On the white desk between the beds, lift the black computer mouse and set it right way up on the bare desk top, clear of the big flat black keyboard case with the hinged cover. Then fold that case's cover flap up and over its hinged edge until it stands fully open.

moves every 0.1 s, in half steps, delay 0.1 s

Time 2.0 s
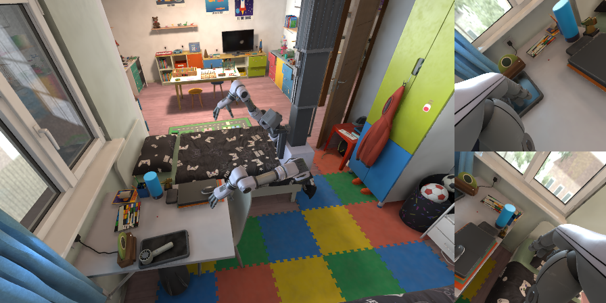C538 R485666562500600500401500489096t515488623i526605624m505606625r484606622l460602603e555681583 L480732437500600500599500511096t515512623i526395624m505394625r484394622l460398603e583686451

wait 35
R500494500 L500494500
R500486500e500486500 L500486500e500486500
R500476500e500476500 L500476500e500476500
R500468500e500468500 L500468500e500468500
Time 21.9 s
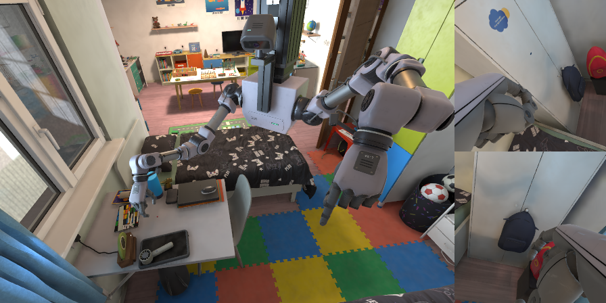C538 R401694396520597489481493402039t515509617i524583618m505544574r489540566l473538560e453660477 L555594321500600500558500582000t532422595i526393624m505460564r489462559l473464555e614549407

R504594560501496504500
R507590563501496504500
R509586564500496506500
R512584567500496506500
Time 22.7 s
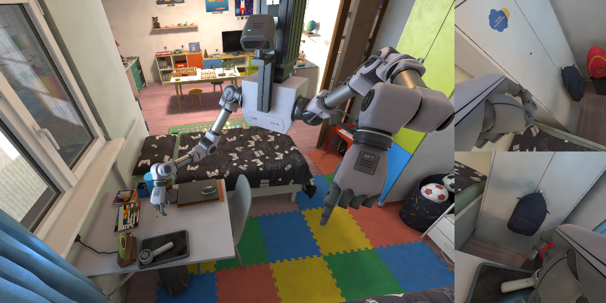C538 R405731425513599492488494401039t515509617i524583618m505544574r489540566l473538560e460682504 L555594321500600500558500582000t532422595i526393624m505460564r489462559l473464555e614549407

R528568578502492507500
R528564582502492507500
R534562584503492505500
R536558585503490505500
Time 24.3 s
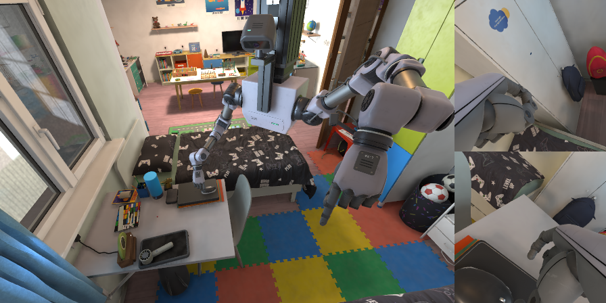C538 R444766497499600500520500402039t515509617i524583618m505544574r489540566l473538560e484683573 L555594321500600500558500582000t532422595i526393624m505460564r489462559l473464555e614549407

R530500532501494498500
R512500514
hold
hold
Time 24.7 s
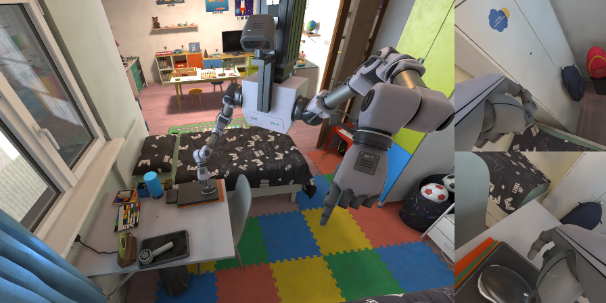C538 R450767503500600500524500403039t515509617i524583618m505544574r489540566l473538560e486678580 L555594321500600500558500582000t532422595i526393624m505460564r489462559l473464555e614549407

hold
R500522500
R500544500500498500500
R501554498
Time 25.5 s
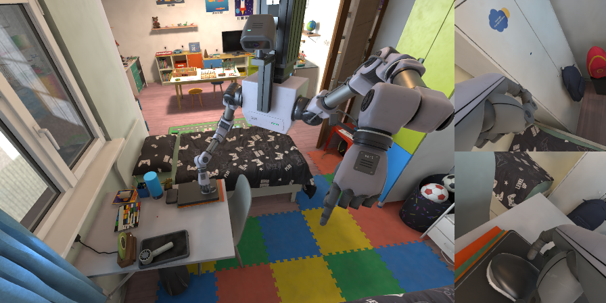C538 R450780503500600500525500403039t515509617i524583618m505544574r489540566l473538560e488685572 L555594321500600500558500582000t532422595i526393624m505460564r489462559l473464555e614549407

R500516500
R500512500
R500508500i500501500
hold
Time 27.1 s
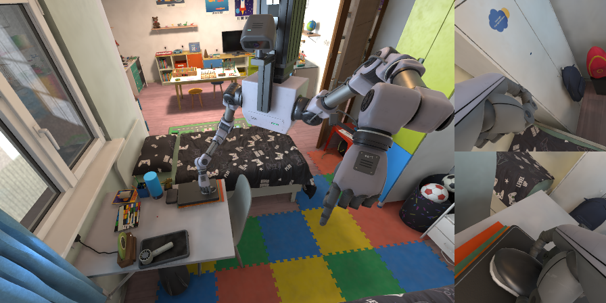C538 R449783503500600500525500403032t515514614i524578615m505544569r489540561l473538556e489686569 L555594321500600500558500582000t532422595i526393624m505460564r489462559l473464555e614549407

hold
Rt500503499i500497499m500500499r500501499l500501499
hold
hold
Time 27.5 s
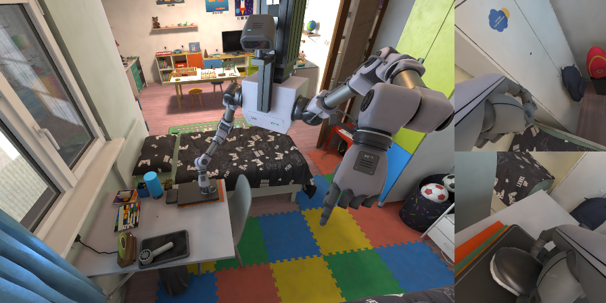C538 R449784503500600500525500403032t516514612i524578613m505544567r488541559l473538554e489687568 L555594321500600500558500582000t532422595i526393624m505460564r489462559l473464555e614549407

hold
Rt500505499i500496499
R503506503
R503502503
R501500503
R502498501
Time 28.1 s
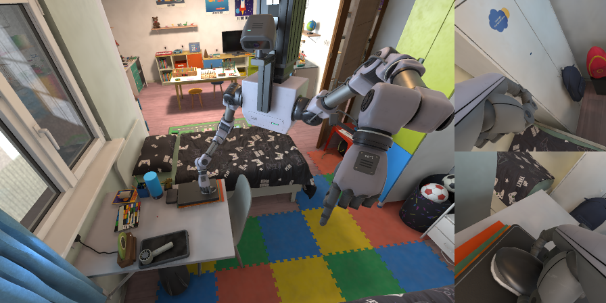C538 R450784503500600500525500403031t515514611i524578612m505544567r488541559l473539554e489687569 L555594321500600500558500582000t532422595i526393624m505460564r489462559l473464555e614549407

R500496500
R500494500
R500490500
R500488500i500496499
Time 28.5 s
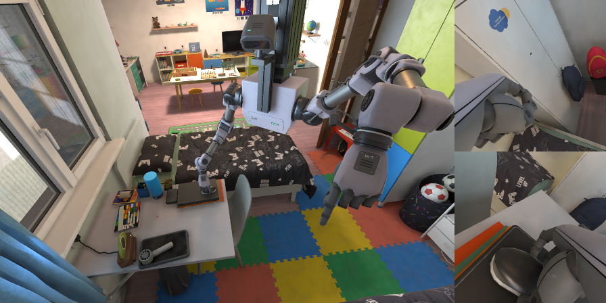C538 R450783503500600500525500403031t515515611i524577612m505544567r488541559l473539554e489686569 L555594321500600500558500582000t532422595i526393624m505460564r489462559l473464555e614549407

R500486500t501505499m500501499r500501499l500501499
R500482500i499495498m500501498l500501498
R499478502m500500497r500501498
R500474500m500500498l500501498
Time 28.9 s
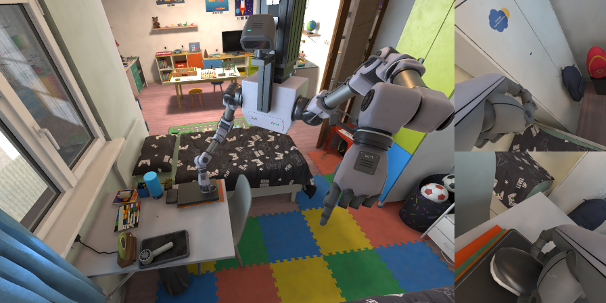C538 R450779503500600500525500403031t515515611i524577612m505545565r488542558l472540552e489685571 L555594321500600500558500582000t532422595i526393624m505460564r489462559l473464555e614549407

R500482500m500500498
Rm500501499
hold
hold
R502494480 L501516498501508504500
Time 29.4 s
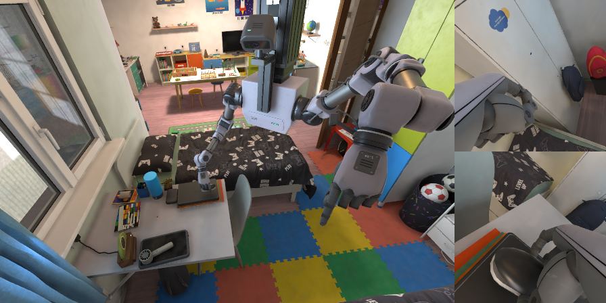C538 R450776503500600500525500403031t515515611i524577612m505545563r488543556l472540551e488683574 L555594321500600500558500582000t532422595i526393624m505460564r489462559l473464555e614549407

R506488456 L504534495502516507500
R509486432 L509550490500524513500
R511488418 L512564489499530516500
R513490407 L517576486495532522500
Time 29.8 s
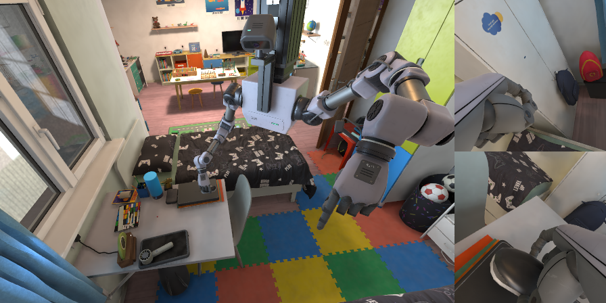C538 R451775495500600500525500403031t515515611i524577612m505545563r488543556l472540551e491687569 L556600321495600501566503575000t532422595i526393624m505460564r489462559l473464555e618553405

R513494407 L519576485493530523500
R512498409 L524584483488526524500
R513502406 L531590481484522524500
R513504407 L540594481482514524500
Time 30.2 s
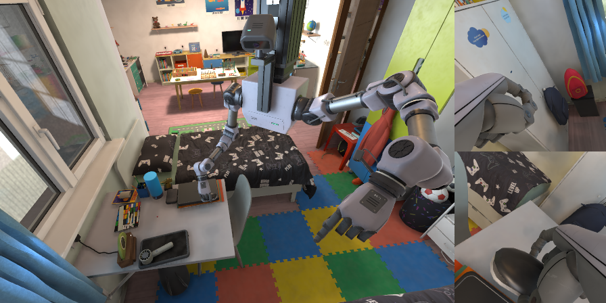C538 R453773475500600500525500403031t515515611i524577612m505545563r488543556l472540551e497695551 L559617317479598498579518558000t532422595i526393624m505460564r489462559l473464555e630566399

R513508407 L545600483483510522500
R511514411 L547598485483504515500
R510522409 L550602489481500513500
R511530413 L550598495482496509500
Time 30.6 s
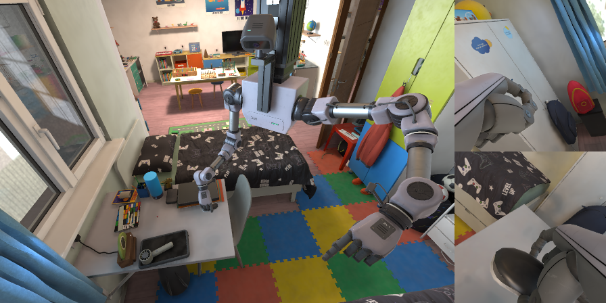C538 R456775456500600500525500403031t515515611i524577612m505545563r488543556l472540551e500698532 L568637313464593489579537549000t532422595i526393624m505460564r489462559l473464555e642583397

R511540420 L550600501486494506500
R510548436 L550600508489492501500
R507552452 L549600511490492499500
R505550472 L549600518490492497500
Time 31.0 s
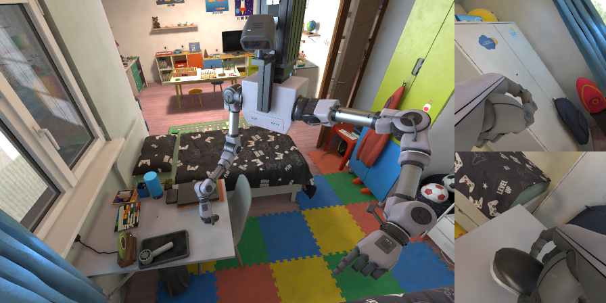C538 R458784439500600500525500403031t515515611i524577612m505545563r488543556l472540551e497697513 L578658313460589478575546548000t532422595i526393624m505460564r489462559l473464555e651598400

R500540487 L547598523494492494500
R501530498 L543596530496494492500
R499520502t502506499r500501499 L539592535498494493500
R500512500 L538594539499494491500
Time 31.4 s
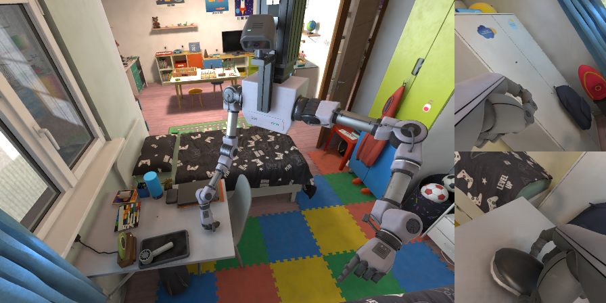C538 R459793435500600500525500403031t515515611i524577612m505545563r488543556l472540551e492694504 L588679317464589472574546549000t532422595i526393624m505460564r489462559l473464555e658611405

R499508502 L533586542501496490500
L521554528
hold
hold
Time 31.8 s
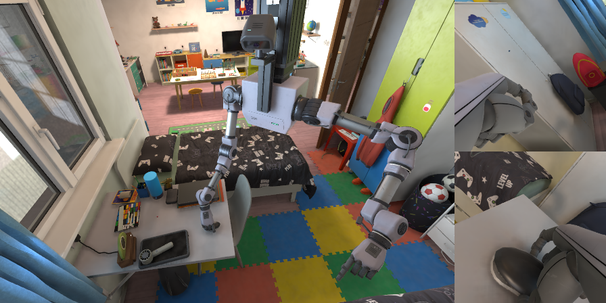C538 R459794435500600500525500403031t516515611i524578611m505545563r488544556l472540551e491694503 L595696325470591471574542552000t532422595i526393624m505460564r489462559l473464555e662620411

hold
R499502502t501504499i500496500 L511536525501500496500
R499500502t500501500i500499500 L522572549502498492500
R501496504t500500501i500500501 L525590567505498491500e519548540
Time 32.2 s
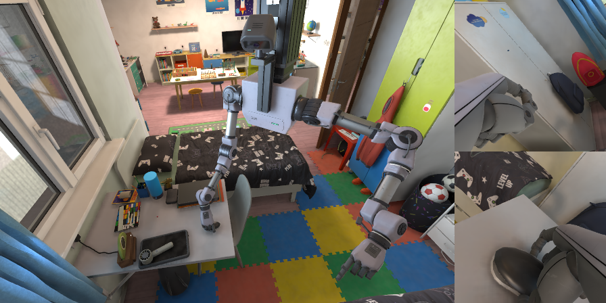C538 R459794435500600500525500403032t516515611i524577611m505545563r488544556l472540551e491694503 L596698326471591471575541552000t532422595i526393624m505460564r489462559l473464555e663621412

R501492503t500499501i500501501 L521584567505502491500e514536534
R501486498t500499502i500501502 L517580572507504490500e514534534
R500478500t500498502i500502502 L514576576507504492500e513536538
R500462500t500497504i500504505m500499505r500498504l500498504 L509572583507506492500e512536542
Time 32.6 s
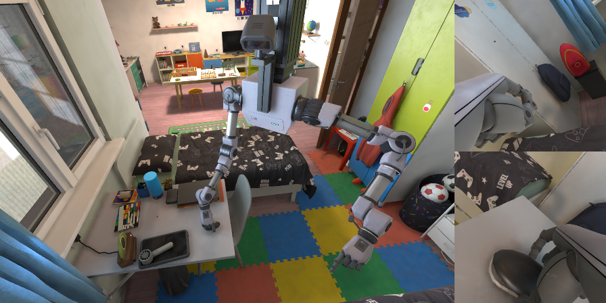C538 R459793435500600500525500403033t516514612i524578612m505545563r488544556l472540551e492694505 L601716341477594474578534553000t532422595i526393624m505460564r489462559l473464555e666630420

R500450506498500499500t500500499i500499497m500498511r501497511l501497509 L505568583509506492500e512536542
R497458529488502498500t500502497i500499499 L501566589510508495500e508532540
R492472558475504498500t500504498i500496499m500500505r500499504l500500503 L494560591508510496500e508530540
R491472581468506502500t500500498i500499498m500500502r500500501l500500501 L491554594507512498500e508528542
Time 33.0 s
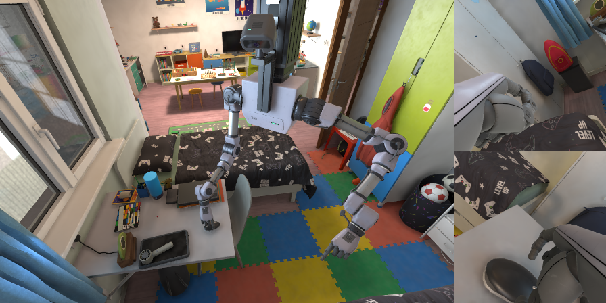C538 R458784437500600497524497403033t516513612i524579612m505543572r489540565l473537559e497696513 L602731359480596480582527551000t532422595i526393624m505460564r489462559l473464555e669638429

R489458589463508503500t500501498i500499498m500500501 L486548596509512499500e506528546
R492444592461510504500t500502500i500499500m500501500 L481542599508514501500
R494436592463510505500t500500498i500500498m500501500 L475536599508514502500
R503428589465510506500t499500500i500500499 L470530600505516504500
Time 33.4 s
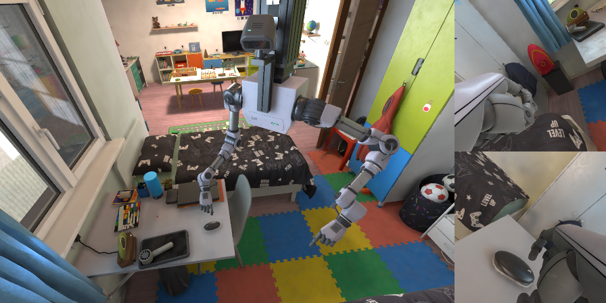C538 R456775454497596472519473406030t516515611i524577612m505543574r489540566l473537559e499697541 L599742380479597487586524545000t532422595i526393624m505460564r489462559l473464555e670645439

R509424585467510504500t500503499i500498499m500499499r500500499l500500499 L468526601505516506500
R518424577472510504500t500501498i500500499m500499500r500500501l500501500 L462518601503516509500
R522430570477510501500t500501499i500499499r500499500 L456510599503516511500
R527440561480510498500t500499499i500500499m500500501r500500501l500500501 L453500596500516513500
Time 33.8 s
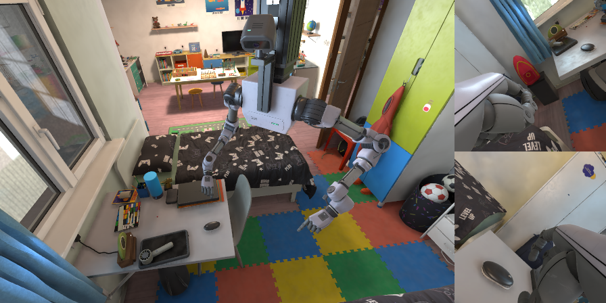C538 R458759470491587452514453413028t516517609i524576610m505543573r489540566l473538559e497686571 L592748402474596492589527536000t532422595i526393624m505460564r489462559l473464555e670651451

R528448551485510495500 L449494595499516516500
R532454544490508493500 L446486592496516518500
R536460539492506491500 L444478585494514519500
R540462538495506488500 L442472578493512521500
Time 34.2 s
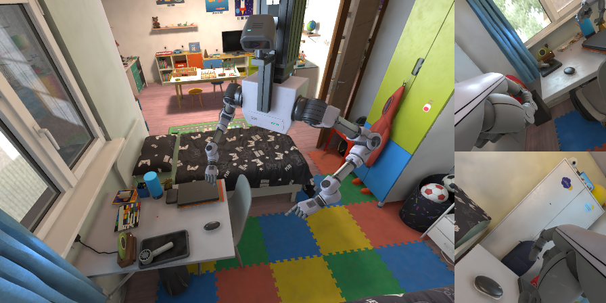C538 R464747481489582443507444418028t515516608i524576609m505543574r489540566l473538560e491672588 L581746422463593494589537525000t532422595i526393624m505460564r489462559l473464555e669655464

R545466535498506487500 L445468567493510521500
R547470530500506485500 L456468553492508518500
R542476526502504486500 L466474540493506515500
R525486512 L479484519495502509500
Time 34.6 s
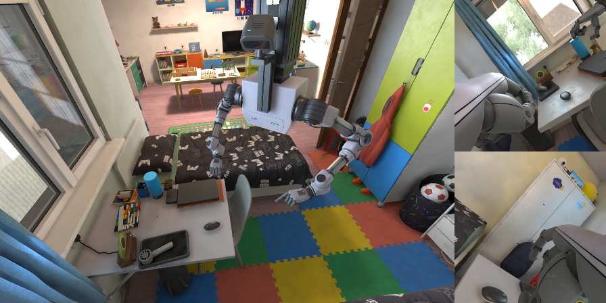C538 R474739489494582443498442418028t515516608i524576609m505543574r489540567l473538560e487661597 L570740437450586492585551516000t532422595i526393624m505460564r489462559l473464555e666658476

R509494505499500496500
hold
hold
hold
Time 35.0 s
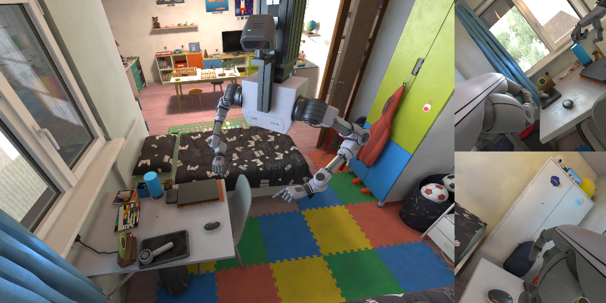C538 R477738491497582443495443418028t515516608i524576609m505543574r489540567l473538560e486659598 L567738439446584490583554514000t532422595i526393624m505460564r489462559l473464555e665658478

hold
B499498501
B497494505
B494488510
B492481516
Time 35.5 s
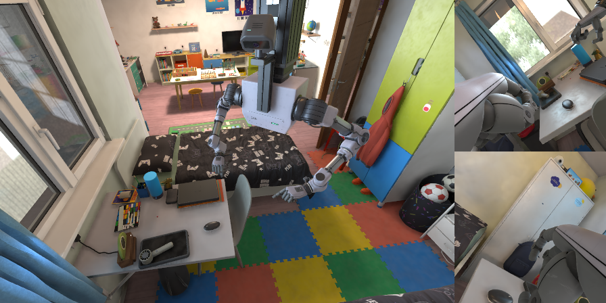C538 R477738491497582443495443418028t515516608i524576609m505543574r489540567l473538560e485659599 L567738440447584490583554515000t532422595i526393624m505460564r489462559l473464555e665658480

B489474522
B486467527
B484461531
B482456536
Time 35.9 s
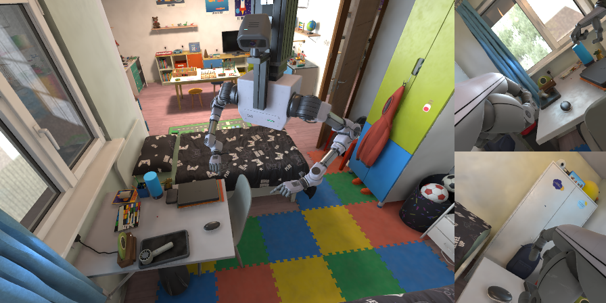C538 R472738496500582443500443418028t515516608i524576609m505543574r489540567l473538560e474659604 L565738450447584487582554520000t532422595i526393624m505460564r489462559l473464555e660658496

R498500499 L497500501 B480450541
B478445545
B477442548
B476440550
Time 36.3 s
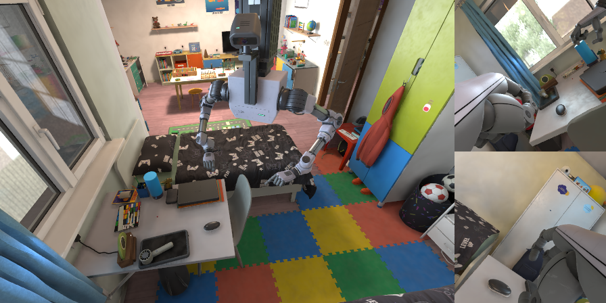C538 R461738505507582443510443419028t515516608i524576609m505543574r489540567l473538560e450659612 L559738471449584481579554529000t532422595i526393624m505460564r489462559l473464555e648658527

B475436553
B474433555
B474433555
B474431557
